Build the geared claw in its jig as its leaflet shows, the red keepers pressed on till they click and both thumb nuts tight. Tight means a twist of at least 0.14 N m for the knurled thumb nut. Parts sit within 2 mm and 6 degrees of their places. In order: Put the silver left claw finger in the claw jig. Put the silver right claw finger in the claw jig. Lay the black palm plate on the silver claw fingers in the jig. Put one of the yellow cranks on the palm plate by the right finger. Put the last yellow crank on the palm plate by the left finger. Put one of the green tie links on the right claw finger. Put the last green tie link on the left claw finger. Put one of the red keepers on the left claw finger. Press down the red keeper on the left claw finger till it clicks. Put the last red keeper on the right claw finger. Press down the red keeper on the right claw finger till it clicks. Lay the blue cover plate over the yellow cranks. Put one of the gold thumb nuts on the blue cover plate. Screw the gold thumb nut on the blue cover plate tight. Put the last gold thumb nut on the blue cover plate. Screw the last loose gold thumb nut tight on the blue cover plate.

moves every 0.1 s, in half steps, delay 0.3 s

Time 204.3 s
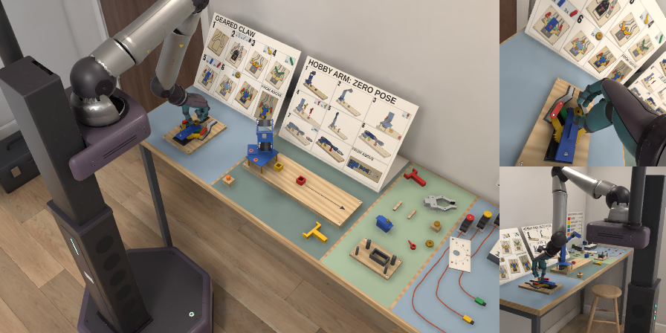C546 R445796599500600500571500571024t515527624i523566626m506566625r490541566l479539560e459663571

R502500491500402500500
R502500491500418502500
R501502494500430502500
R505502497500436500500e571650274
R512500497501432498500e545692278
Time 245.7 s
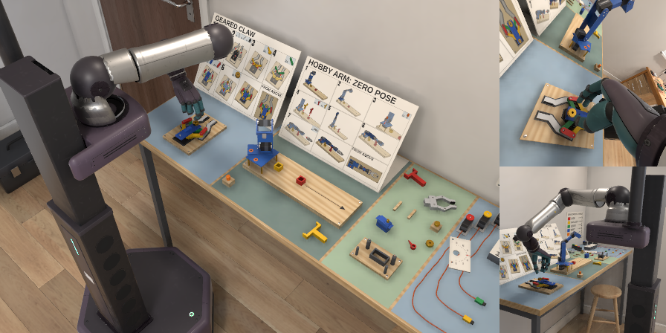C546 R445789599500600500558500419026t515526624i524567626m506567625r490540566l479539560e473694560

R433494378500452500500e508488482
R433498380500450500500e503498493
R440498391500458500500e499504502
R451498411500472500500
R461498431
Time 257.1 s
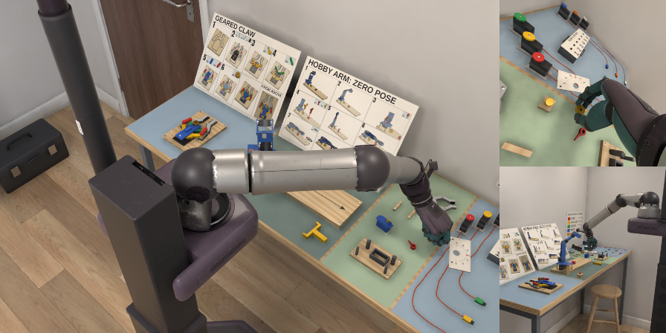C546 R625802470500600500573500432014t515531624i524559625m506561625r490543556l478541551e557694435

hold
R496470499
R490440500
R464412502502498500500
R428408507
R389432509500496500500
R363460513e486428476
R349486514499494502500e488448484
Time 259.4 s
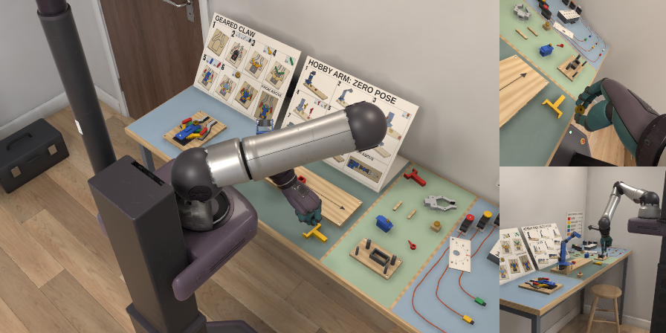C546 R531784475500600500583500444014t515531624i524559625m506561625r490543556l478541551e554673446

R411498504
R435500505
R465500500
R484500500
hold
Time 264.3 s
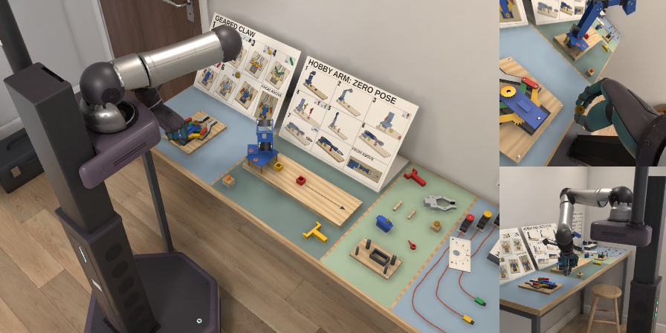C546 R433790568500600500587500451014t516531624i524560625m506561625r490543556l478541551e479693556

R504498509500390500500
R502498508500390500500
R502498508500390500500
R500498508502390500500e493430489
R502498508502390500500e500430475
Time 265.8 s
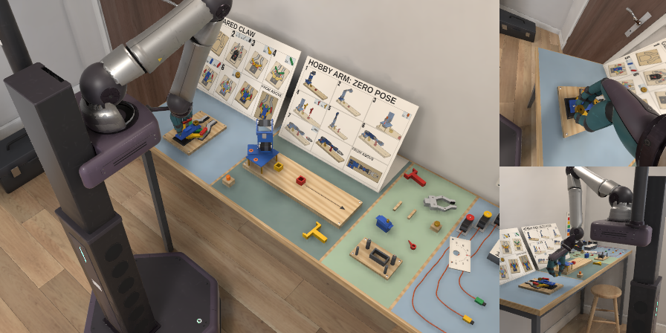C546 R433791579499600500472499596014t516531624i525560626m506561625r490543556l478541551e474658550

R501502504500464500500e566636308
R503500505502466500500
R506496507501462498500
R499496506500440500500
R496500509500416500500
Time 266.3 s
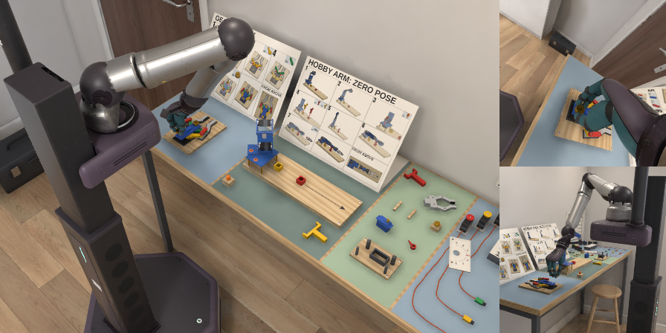C546 R433792580500600499434500575014t516531624i525560626m506561625r490543556l478541551e488669522

R494500510500398502500e501596522
R494502510500390502500e501568566
R494502510500388502500e498548597
R493508512498392500500e496526614
R494516512498414500500e491524603
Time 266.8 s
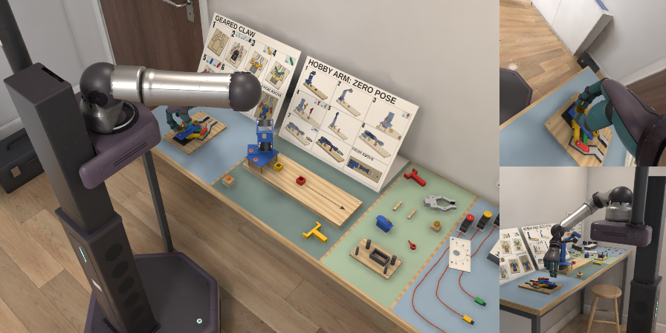C546 R434792582501600501405500531014t516531624i525560626m506561625r490543556l478541551e492695505

R494526512498442499500
R497522507500470500500
R499512502
hold
R500500498500500498500
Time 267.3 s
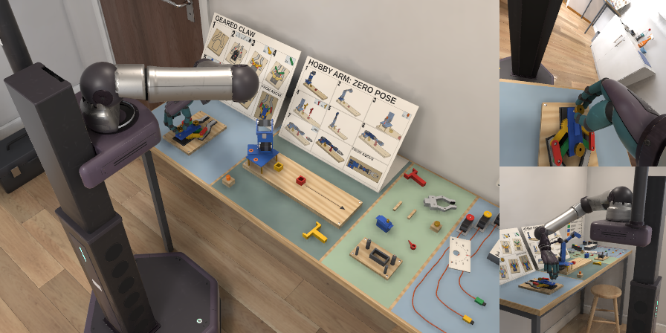C546 R433795585500600500405500468014t516531624i525560626m506561625r490543556l478541551e490703524

hold
hold
R499502496
R499506494
hold
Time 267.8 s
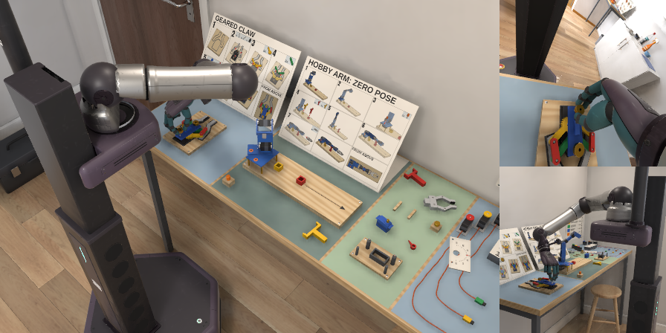C546 R433796585500600500406500465014t516531624i525560626m506561625r490543556l478541551e490704527

hold
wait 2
R497500497
R495502497
R497506497
R498508499
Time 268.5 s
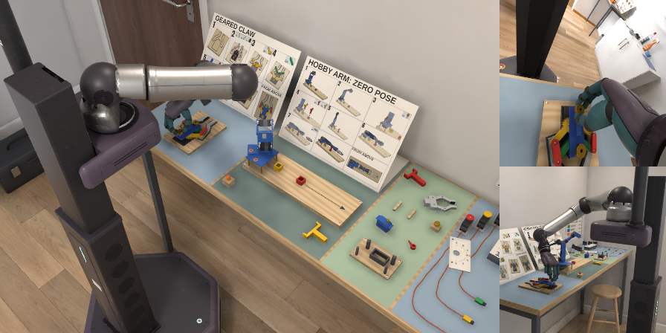C546 R433797584500600500406500465014t516531624i525560626m506561625r490543556l478541551e490704526

R500510500
R498508500
R500506498
R500502498
hold
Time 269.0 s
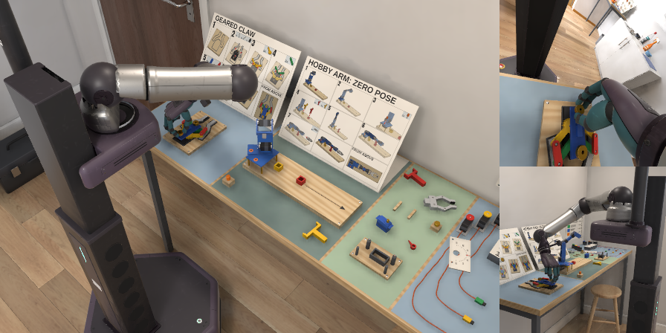C546 R432798584500600500406500465014t516531624i525560626m506561625r490543556l478541551e489705527

hold
R500500498500542500500
R500502498500586500500e509500414
R501502496500622500500
R501500496500628500500e506478392
R499500496500610502500
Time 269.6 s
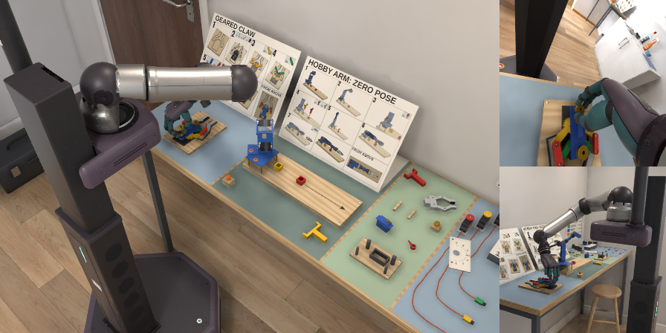C546 R432799585500600500405500469014t515531624i525560625m506560625r490543556l478541551e489705526

R500500498502588501500
R500502498502572500500
R497502497500564500500e501388567
R491500496500554502500
R495500497500546502500e466348672
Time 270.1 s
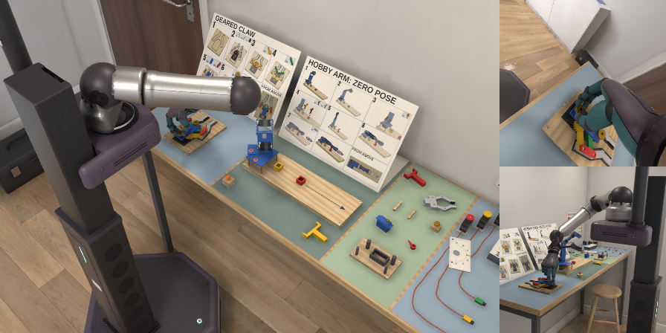C546 R432799584500600500412500548014t515531624i525560625m506561625r490543556l478541551e492700508

R500498498500538502500
R504500499500538498500
R503500497501538498500
R501500498501536498500
R501500498500536498500
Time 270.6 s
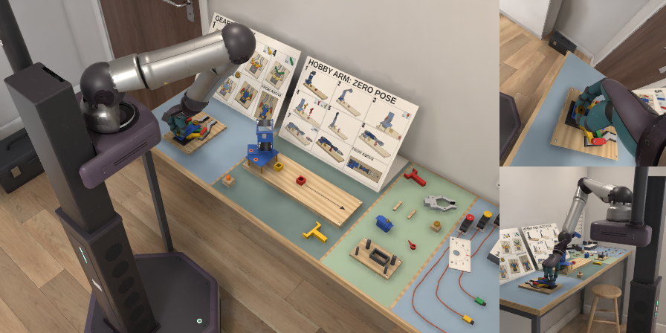C546 R431799584498600500437499578014t513531624i524558625m506561625r490543556l478541551e488674531

R501500498500532498500t504512497
R501500498500522498500
hold
hold
hold
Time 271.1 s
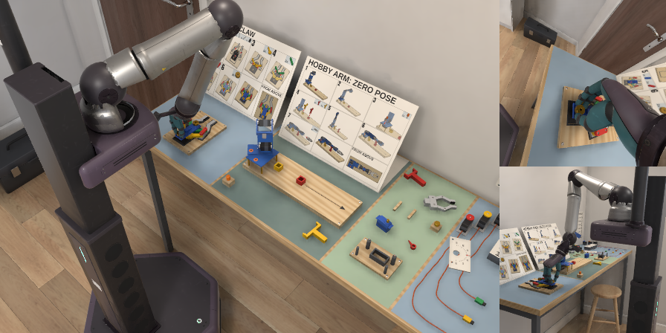C546 R432799584499600500459499591014t514531624i525559625m506561625r490543556l478541551e480667546

Rt502508498i499495499m500497499
R500496498t500502500i500499500m500499500
R500494498t500499500i500501500m500501500
R500492498t500497500i500503500m500503500
R500488498t500497500i500504500m500504500
R500486498500496500500
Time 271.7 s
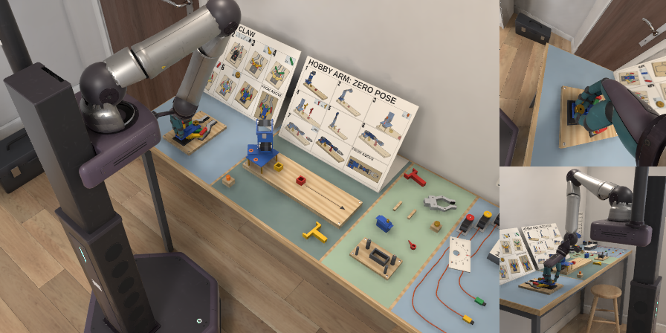C546 R432799584500600501464500593015t516531624i525561626m507561625r490543556l478541551e479667547

R498488499500472502500t500499500i499504500m500502500r500499502l500499501e524504443
R496492499500444502500r500499504l500499503e548538390
R497496497500424500500i499501500m500501500r500498507l501497504e570586332
R505498497500412498500l501499505e564626317
R510498498501408496500r500500504
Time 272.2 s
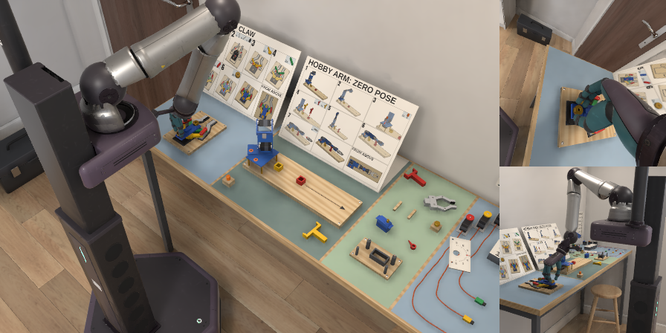C546 R432796584500600500460500592023t515528624i525565626m507565625r490543556l478541551e480665545

R506496501502402500500r500500502l500500503
R498496500500388502500r500500502
R498498500499376502500l500500502
R498498500498366500500
R496498501498364500500r500499501
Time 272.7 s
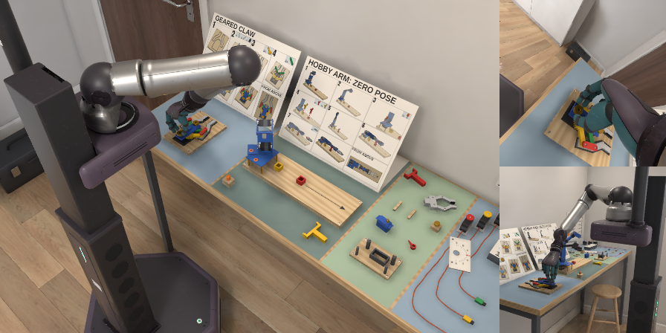C546 R432796584501600501414501551024t515528624i524566626m507566625r490541564l479539557e492687515

R496498501500362500500
R496500499498368500500e468502627
R498504500498406500500
R498508499498450499500
R500512498
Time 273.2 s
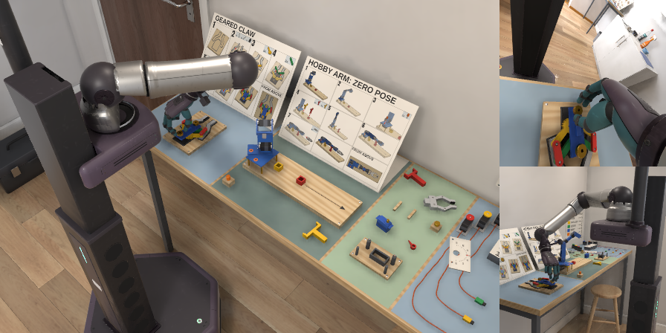C546 R432796584500600501409500459024t515528624i524566626m507566625r490540566l478539559e489697532

R500510498
hold
hold
hold
R498500499t500504501i500493500m500495500
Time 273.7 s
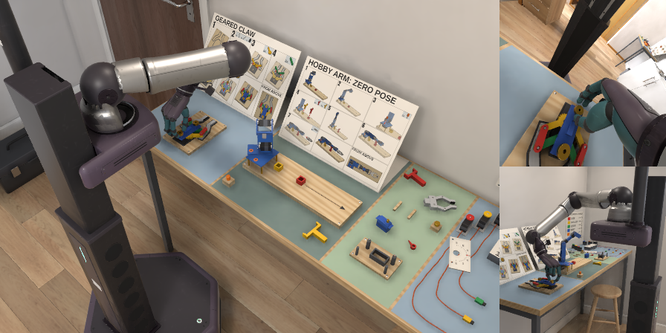C546 R432798584500600500433500426024t515528624i524566626m507566625r490540566l478539559e485698544

hold
Rt500505500i500493499m500494500
Rt500501499i500498499m500494500
Rt500503499i499497499m500499500
R500500498t500508498i499495499m500498499
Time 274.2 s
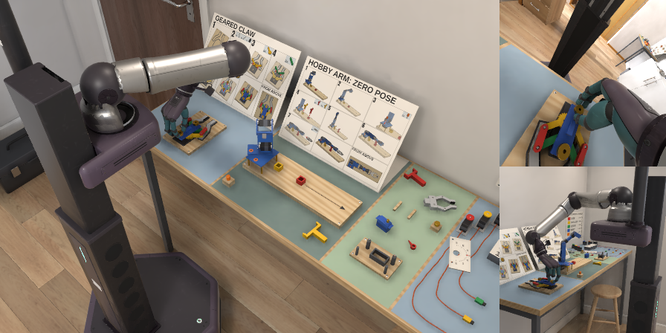C546 R432798584500600500433500426017t515530625i524562626m507562626r490540566l478539559e485698544

Rt501513497i499494499m499497498r500500497l500500497
R500502498500508500500t501512497l501500497
R500502498500544500500i499494498r500500497
R499502496500586500500m500497498r500500497l501501498e527508414
R499500496502618500500l501501498
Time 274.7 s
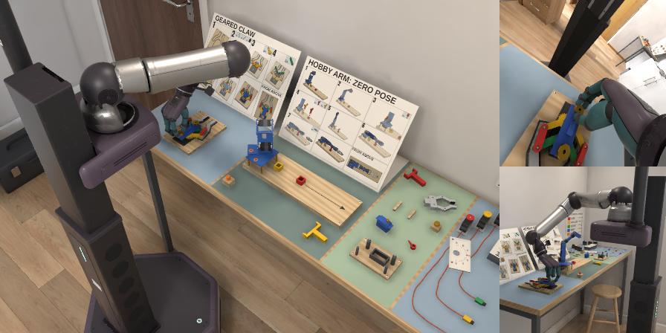C546 R432798585500600500433500426015t515531625i524560626m506560626r490540564l478539558e485698544

R499500496502632500500t502512497i498493498m500496498r500500497l500500498
R500500498500634502500t503513496m500495498r500500497l500500498
R500500498500634502500t503514496l500500498e512474394
R500500498500626502500r500501497l500501498
R497500497502618500500i499492497l500501498
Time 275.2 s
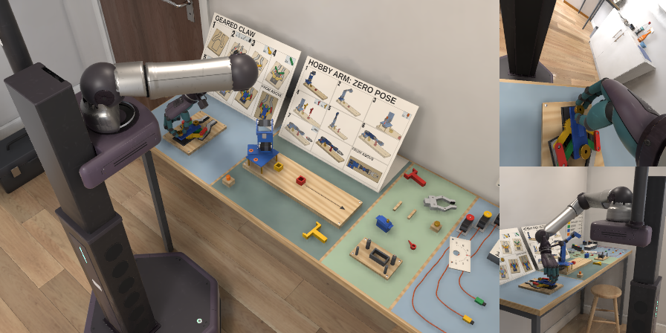C546 R432798584501600500401501485014t514531625i524560626m506561625r490540560l479540554e490698529

R497502497502608500500
R495500497502600501500t504513497r499501499l500501499e464358636
R496498499503594503500
R498498499502600501500e440422656
R500500500500614500500t506514496i498495498r500502499
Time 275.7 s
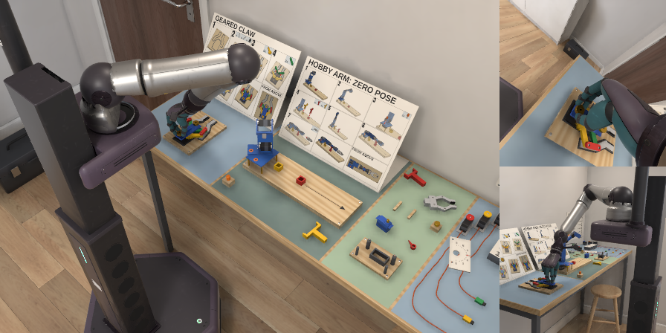C546 R432799584501600500425501566014t513531624i525559625m506561625r490541557l478541551e491685519

R500500498500626498500
R501500498497632497500e472544584
R501502496497634497500
R501502494497634497500
R499502494498634499500e491602541
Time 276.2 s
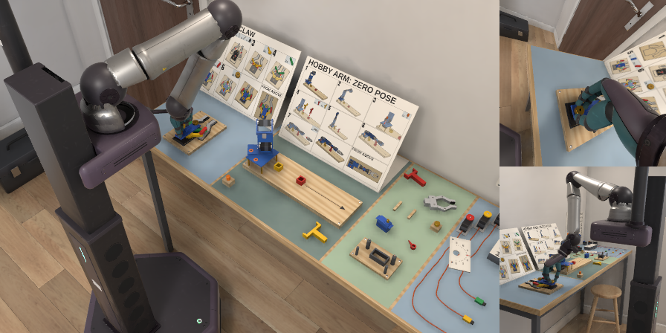C546 R431798585498600501496499600014t514530625i524559625m506560625r490543556l478542551e480670548

R497502495498634499500
R497500497498634499500e492612518
R497500497500634498500
R495500497500634498500t503514496i499492498
R497500497498636500500e487578505
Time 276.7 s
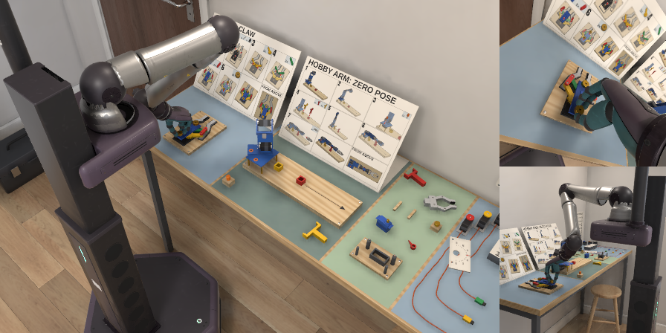C546 R432798585499600501581500559014t515531625i524560625m506560625r490543556l478542551e477687558

R498500499498636500500e482538519
R498500499498636500500e486508520
R498500499500634500500e491494514
R498500499500634500500
R498500500500634500500
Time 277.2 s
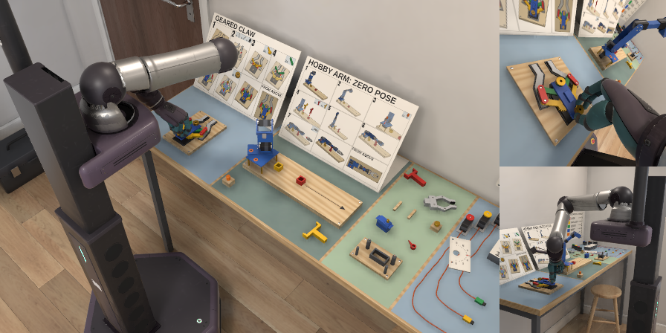C546 R432798584500600501594500465014t515531624i525560626m506560625r490543556l478542551e475705560

R500500498499636502500
R500500498499612502500
R500500498500570502500
hold
Rt502511497m500497499
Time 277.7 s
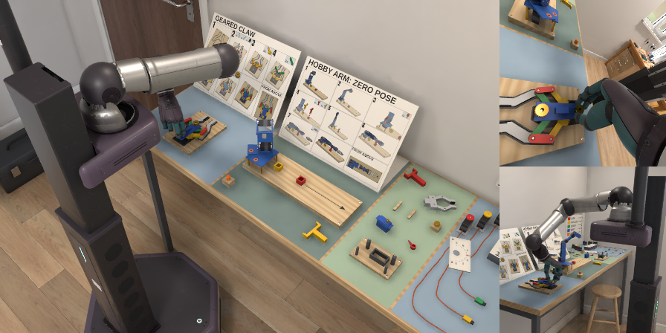C546 R432798585500600500523500403014t516531624i525560626m506560625r490543556l478542551e477708557

Rt502510498i498493498m500498500
hold
Rt501505499i499496499m500499500
Rt500500499i500499500
Rt500498500i500502500m500502500
R500500498t500496500i500504500m500504500
Rt500496500i500505500m500505500
hold
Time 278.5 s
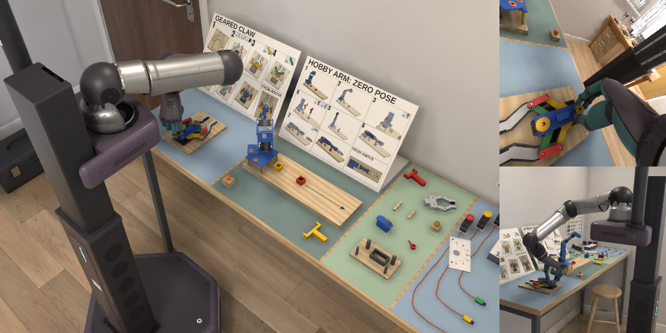C546 R432798585500600500502500400016t515530625i525561626m506561625r490543556l478542551e479710552

Rt500499500i500503500r500499504l500499503
Ri499501499
R500498498t500501500r500498507l501498506
R500496498l500499503
R500490498m500501500r500501503l500500503
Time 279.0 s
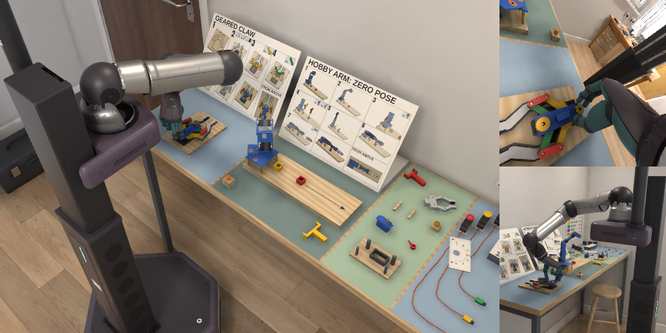C546 R432799585500600501502501400025t515526625i525567626m506566625r490542558l478541552e479710552

R500486498r500500502l500500502
R500486498500474500500r500500502
R500490498500430500500r500499502
R500494498500386500500l501500501
R500496498500362498500r500499501e469452563
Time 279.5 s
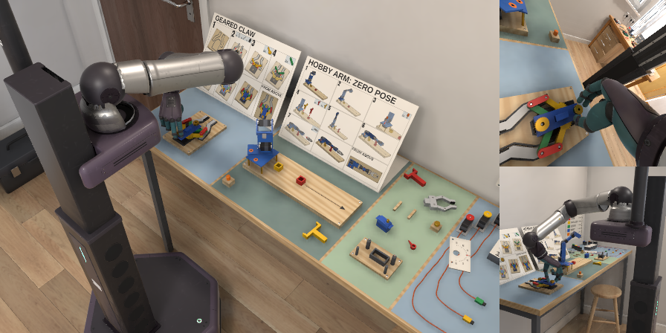C546 R432797585500600501502501400025t515527625i524567625m506566625r490541564l478540558e479709552

R500498498500356498500
R499498496500356498500l500499501
R499498496500356500500e476434538
R499498496500356500500
R501498496500356500500e487426513
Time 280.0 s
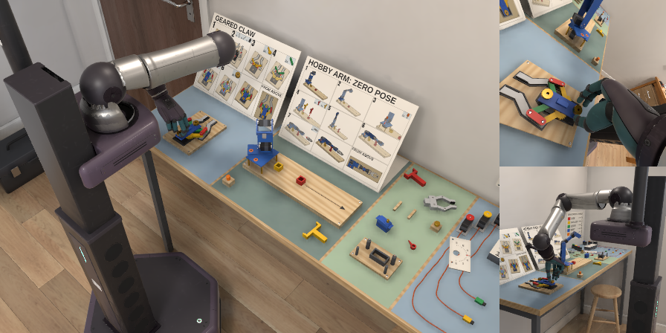C546 R432796585500600500577500436025t515527625i524567625m506567625r490540566l479540559e474701562

R500498498502354500500
R500498498502354500500e498420490
R499498496502356500500
R499498496500356500500
R499496496500356500500e513418452
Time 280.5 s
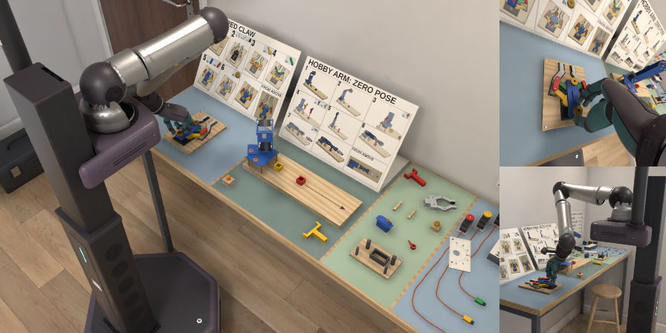C546 R432796585500600500593500538025t515527625i524567625m506567625r490540566l479539560e470686568

R500496498502356500500
R501498496502358501500e536446416
R503500493500370502500e553470391
R506500492500394500500
R507500494500416500500
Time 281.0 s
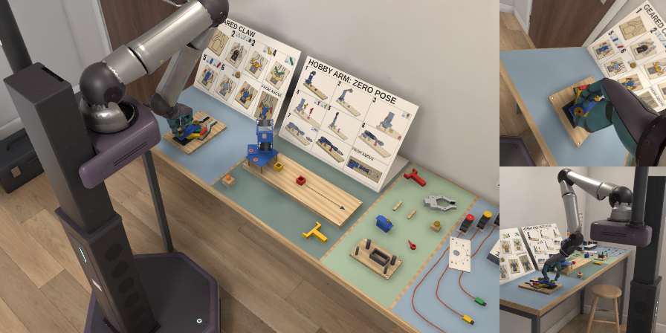C546 R431796585500600501511499599025t515527625i524567625m506567625r490540566l479539560e471668561

R503500497500430500500e564548368
R502502500500432500500
R507500503500432500500e569644301
R511498504502430500500e544650336
R509496504502428501500
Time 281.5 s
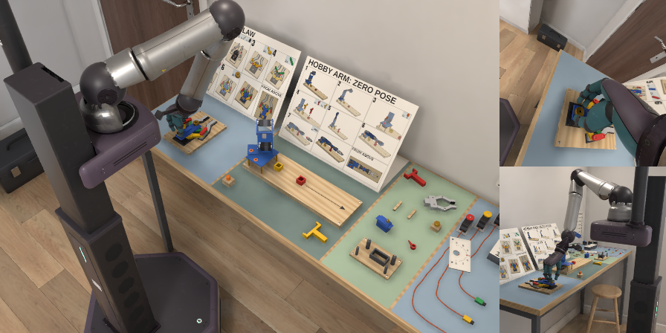C546 R431796584500600500442500581025t515527625i524567625m506567625r490540566l479539560e482666541

R503496503500416502500
R499498502499394502500
R498498500498374500500
R496498499500360500500e487532614
R496498499500356500500
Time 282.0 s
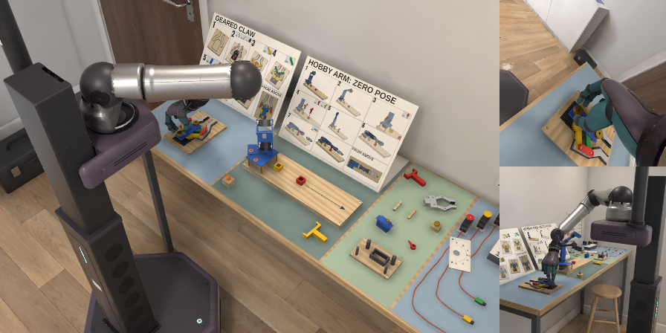C546 R432796584501600501407500538025t515527625i524567625m506567625r490540566l479539560e492692512

R496498501500354500500e468504645
R498498500498354499500
R498498500498354499500e450490639
R498500499497370497500
R498506500500414498500
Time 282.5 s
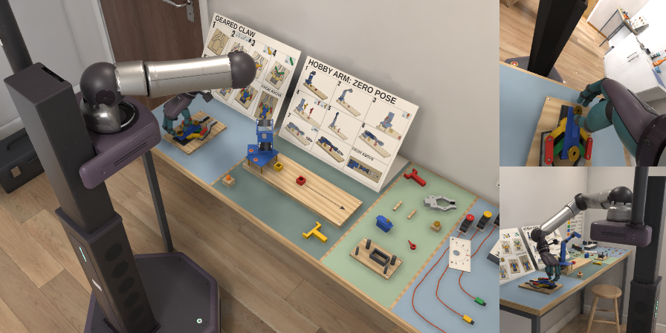C546 R432796584499600502420500441025t515527625i524567625m506567625r490540566l479539560e488699533

R500510498
R501510498
R500508498
hold
hold
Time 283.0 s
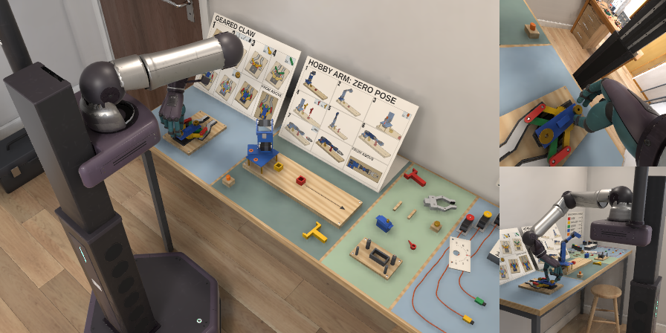C546 R432797585499600501477500403025t515527625i524567625m506567625r490540566l479539560e480697554

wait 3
R501498498t500504500i500497500m500496500
Rt500506500i500495500m500495500
Rm500495500
R501498496t500501500i500495500m500495500
Ri499500500m500494500
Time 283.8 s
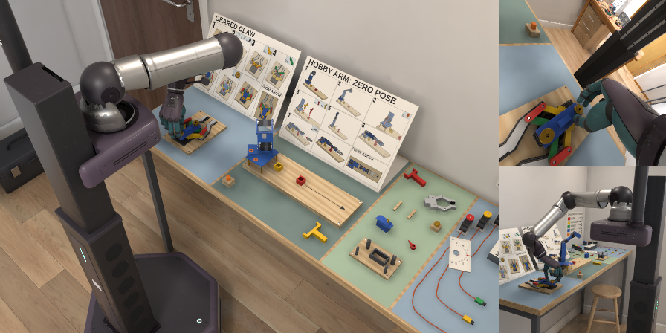C546 R432798585500600501477501403023t515528625i524566625m506566625r490540566l479539560e479698555

Rt500506498i499498499m500498499
R500502498t501512497i499497499m500498498r500501498l500501498
R500502498500508500500r500500497l501500497
R500502498500546500500t501510497r500500497l501501497e517516465
R499500496500588500500i499496499r500500497l501501497
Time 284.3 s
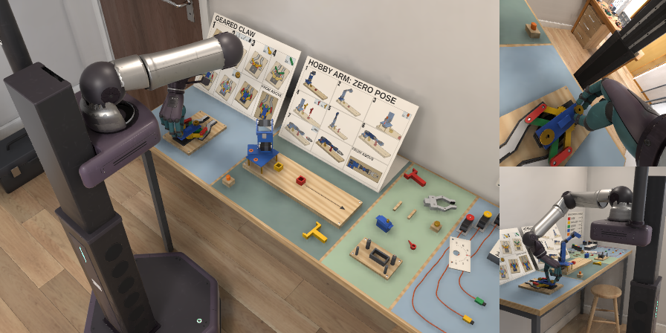C546 R432798584500600501477501403017t515530625i523562625m506560626r490540566l479539560e480698554

R501500496500622500500t501510497i499495498m500496498r500500497e543520395
R499500496500634500500t502511497m500495498r500500497l500500498
R499500496500638502500t502512497r500500497l500500498e539512366
R500500498500640502500t503512497l500500498e531508359
R499500496500640502500r500501497l500501498
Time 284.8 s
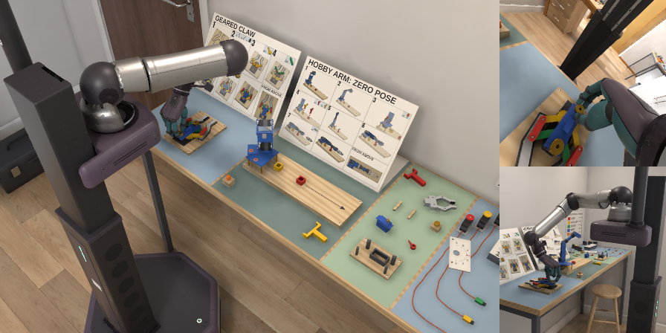C546 R432798585500600501440501420015t514532624i523562625m506561625r490540562l479540555e484700546

R499500496500638502500
R500500498502630501500e508458410
R498500499502622500500r499501499l500501499
R497500497502608500500
R493500497500592502500
